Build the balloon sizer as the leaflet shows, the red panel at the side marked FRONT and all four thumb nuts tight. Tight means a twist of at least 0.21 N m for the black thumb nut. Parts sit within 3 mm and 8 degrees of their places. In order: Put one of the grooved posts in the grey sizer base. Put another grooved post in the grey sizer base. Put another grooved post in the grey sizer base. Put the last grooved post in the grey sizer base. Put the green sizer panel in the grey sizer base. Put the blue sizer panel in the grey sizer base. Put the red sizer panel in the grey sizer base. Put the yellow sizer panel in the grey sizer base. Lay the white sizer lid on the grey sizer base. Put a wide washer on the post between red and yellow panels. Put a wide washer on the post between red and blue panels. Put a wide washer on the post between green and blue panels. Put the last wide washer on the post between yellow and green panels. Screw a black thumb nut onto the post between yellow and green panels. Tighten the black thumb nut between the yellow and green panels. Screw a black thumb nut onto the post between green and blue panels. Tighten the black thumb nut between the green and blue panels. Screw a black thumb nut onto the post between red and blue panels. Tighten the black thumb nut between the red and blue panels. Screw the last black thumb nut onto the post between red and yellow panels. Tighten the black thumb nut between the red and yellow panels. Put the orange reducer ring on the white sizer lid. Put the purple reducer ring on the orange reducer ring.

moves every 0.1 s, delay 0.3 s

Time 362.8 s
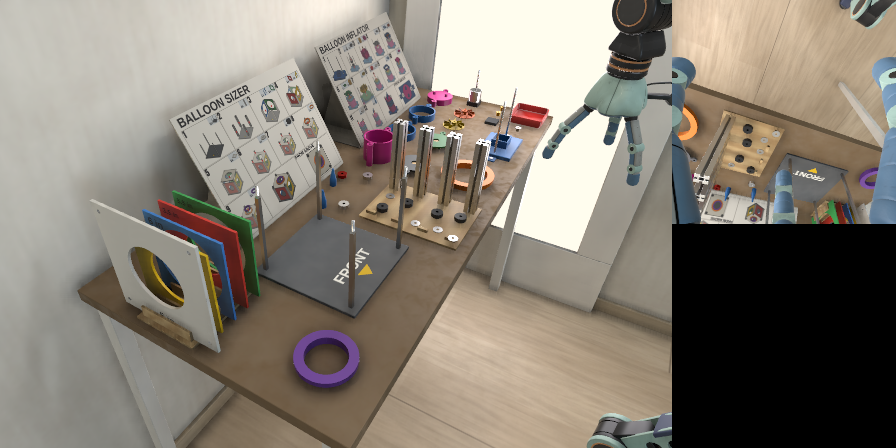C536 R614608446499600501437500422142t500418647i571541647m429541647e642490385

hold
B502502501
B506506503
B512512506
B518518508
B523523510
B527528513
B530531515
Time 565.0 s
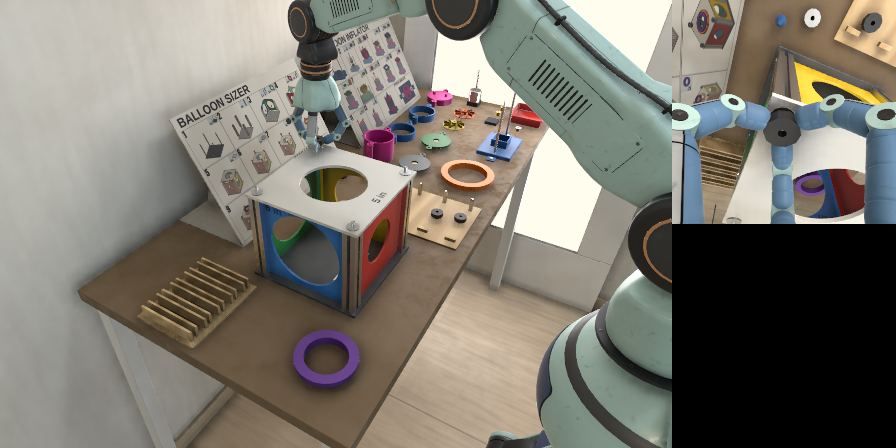C536 R488621480499600501577502437023t500479631i517509631m483508632e543534416

R499500501500446500500
R500500500500443500500
R500500500500442500500
R500499501500441500500
R500500500500446500500i500501500m499501500
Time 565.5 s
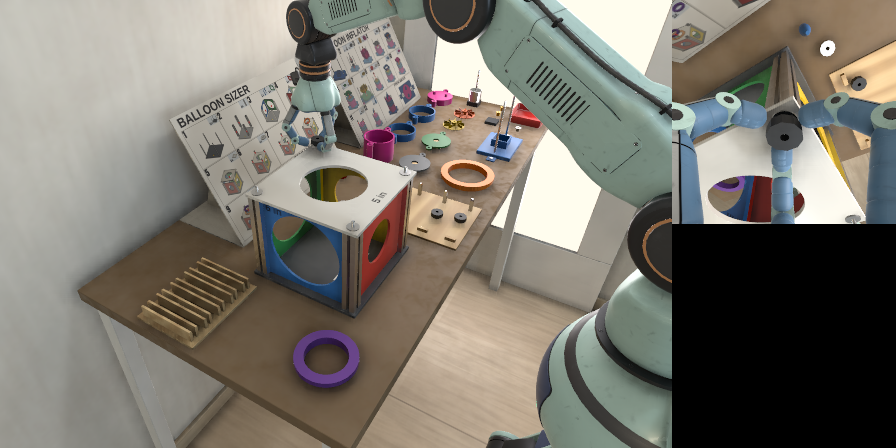C536 R487621480499600501600500509029t500476632i520510632m480509632e542535416

R500500500500467500500
Rm499502500
Rm500501500
Rt500500501i501501501
Rt500505501i496499501m504499501
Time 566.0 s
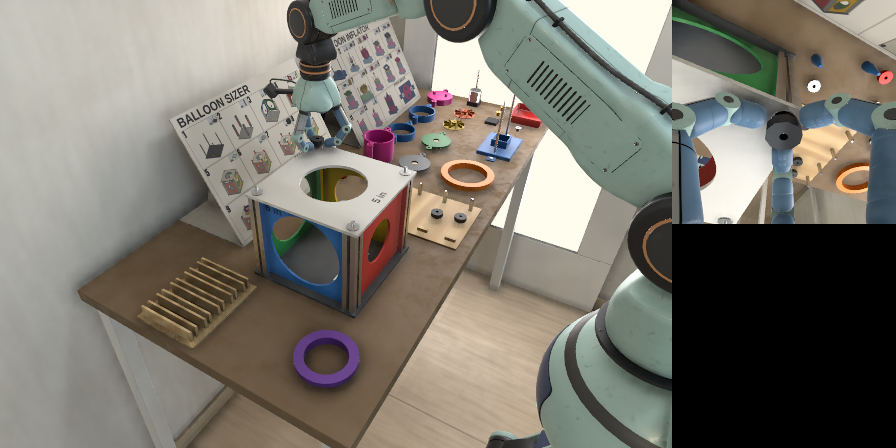C536 R487621480499600501558500582030t500476632i520511632m480510632e542535416

R500499500500501500500
R501499499500504500500t500505500i496498500m504498500
R501499499500510500500t500501500i496498500m500500499
R500499499500516500500t500501498i496497497m504497497
R500499500500522500500t500504497i492496495m507495495
R500500500500526500500t500505497i492496494m508495495
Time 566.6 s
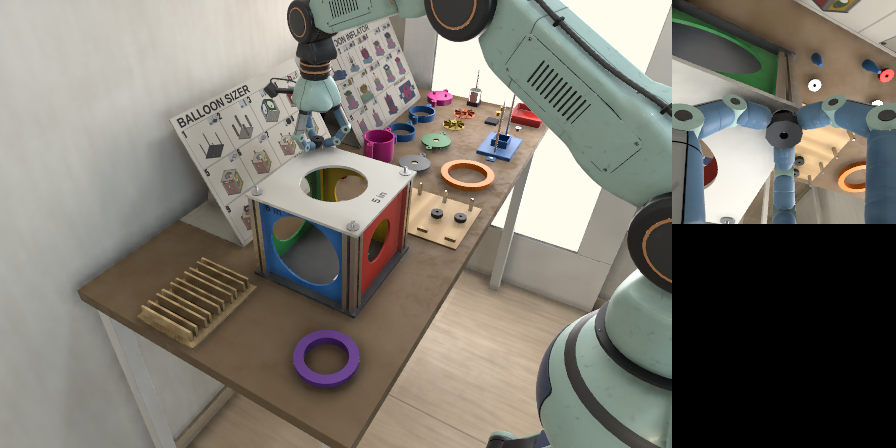C536 R488621480499600501564500577024t500480633i518510633m482511633e543534416

R500499499500528500500
R500499499500527500500
R500499500500527500500i491497495m507494496
R500499500500528500500t500505497i490496494m508494495
R500499500500528500500
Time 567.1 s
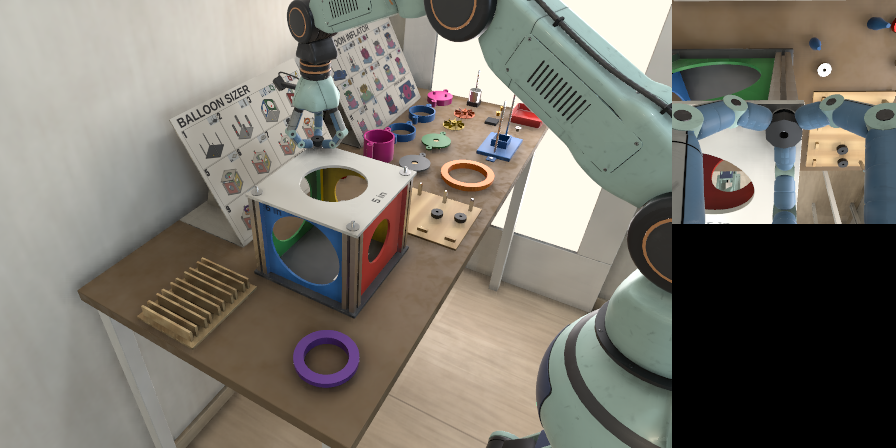C536 R488621480499600501592500538022t500481632i517509632m484510632e542535416

R500499499500528500500m508494495
R500499499500527500500
R500499500500527500500
R500499500501528500500t500506496i489496493m509493494
R500499500501528500500
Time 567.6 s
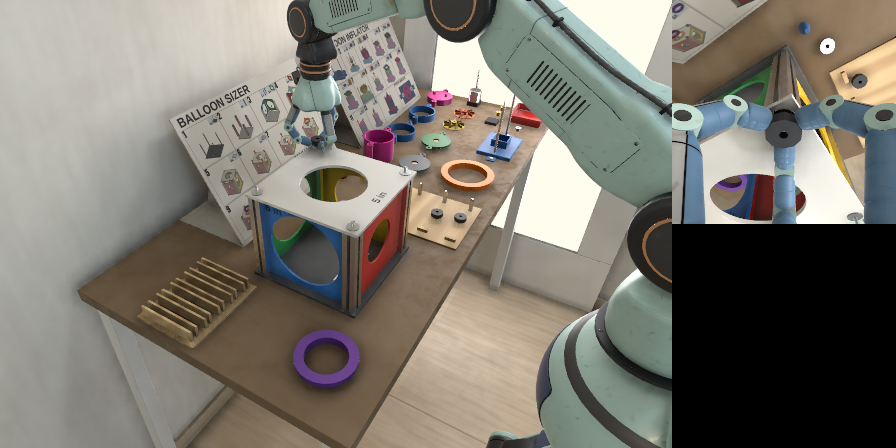C536 R488621480499600501600501491022t500481632i516509632m484510632e542535416

R499499500500528500500
R500499499500526500500i490495493
R500499499500516500500
hold
hold
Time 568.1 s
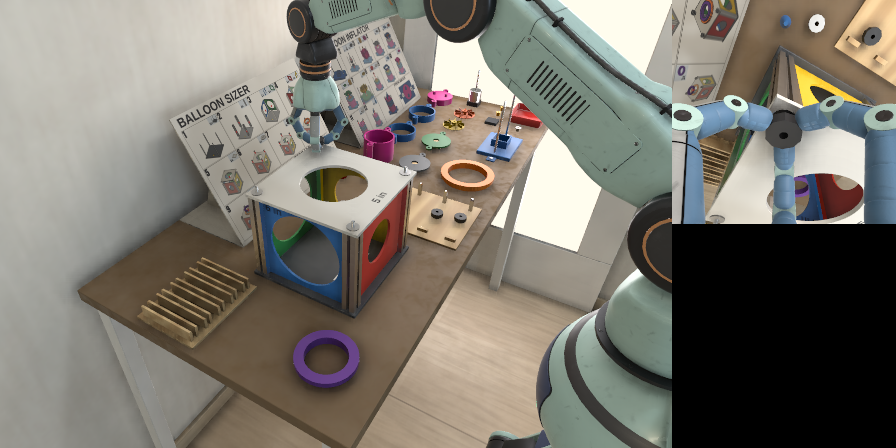C536 R488621480499600501578501438021t500481632i516509632m484510632e542535416

R500499500500497500500t500505498i492496495m507495496
R500499500500493500500t500502499i497499498m502498498
R499499500500481500500t500499500i501500500m499500500
R499499500500468500500t500497500i503501500m498502500
R500499499500456500500t500496500i503501500m498502500
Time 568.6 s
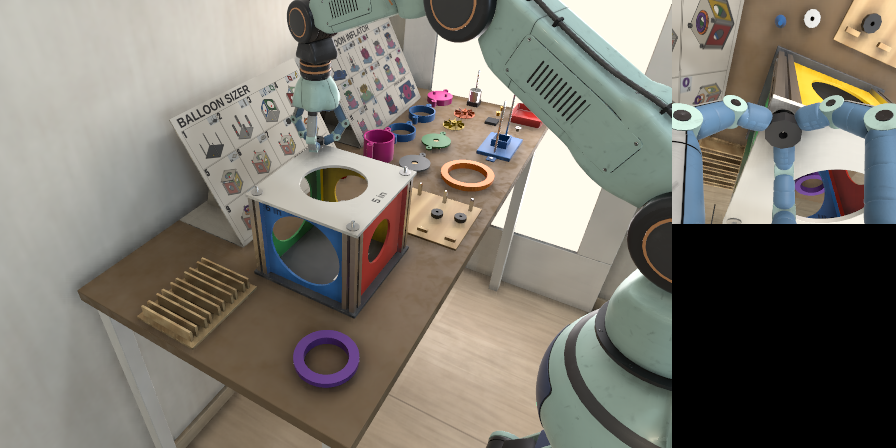C536 R488621480499600501578501437022t500481632i516509632m483509632e542535416

R500500500500447500500
R500500500500444500500t500499500
R500500500500444500500i501501500m499501500
R500500500500443500500
R500501500500443500500t500499500m499500500
